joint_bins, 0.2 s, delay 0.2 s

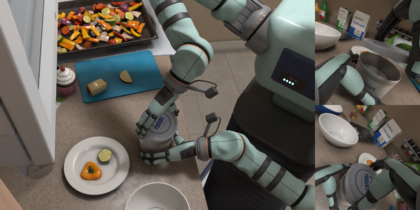R joints -46 129 57 137 90 -79 121, 397 -261 103, 0 0 -100, 96 -29 0, 81, tips 13 -16 100, 18 95 100, 4 92 105. L joints 61 8 -70 95 12 -48 146, 400 -261 29, -11 -93 -36, -99 12 0, 81, tips 13 22 97, 18 -99 98, 3 -100 99. Torso joints 244. Camera 815 -10 822, -52 -32 -80, -59 81 5

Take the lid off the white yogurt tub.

128 116 124 126 125 131 114 254 128 128 128 128 128 128 128 128 128 128 128 128 128 128 128 128 255 128 128 128 128 128 128 128 128 128 128
